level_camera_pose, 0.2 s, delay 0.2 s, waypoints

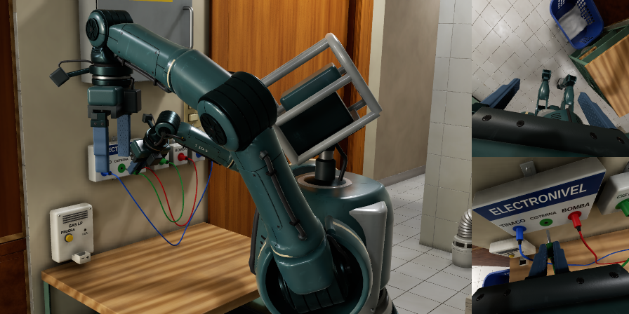R -287 421 1731, -52 71 47, 69 2 72, 13. L -200 222 997, 0 100 0, 10 0 99, 110. Base. Camera 690, 0 21 98, 100 -2 0
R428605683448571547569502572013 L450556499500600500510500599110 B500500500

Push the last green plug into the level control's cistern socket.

R427605683448571548569501573000
